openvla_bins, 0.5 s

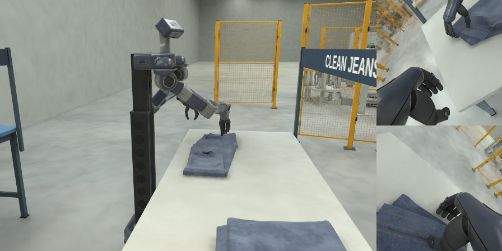R 242 56 2193, 0 98 20, 15 -19 97, 48, tips 15 15 124, 21 78 125, 4 78 125, -12 79 122, -28 81 109. L 24 -57 2378, 0 97 24, -99 -4 14, 37, tips 15 -21 124, 21 -73 126, 4 -73 126, -12 -73 122, -28 -75 109. Base. Camera 616, 0 -97 -25

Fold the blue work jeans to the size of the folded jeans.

128 134 129 128 128 128 128 128 128 128 128 128 128 128 128 128 128 128 128 128 128 128 128 128 128 128 128 128 99 128 128 128 128 128 128 128 128 128 128 128 128 128 128 128 128 128 128
